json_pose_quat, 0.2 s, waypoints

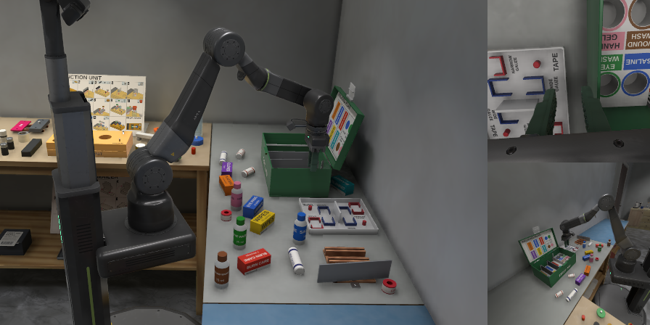R 612 -66 944, 0 0 -100, 34 94 0, 28. Base. Camera -279 -1318 1642, 41 81 -42, 90 -43 4
{"arm": {"position": [0.612, -0.066, 0.944], "rotation": [0.001, 0.174, 0.985, -0.001], "gripper": 0.028}, "base": [0.000, 0.000, 0.000]}

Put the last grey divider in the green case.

{"arm": {"position": [0.598, -0.119, 0.945], "rotation": [0.001, 0.170, 0.986, -0.001]}}
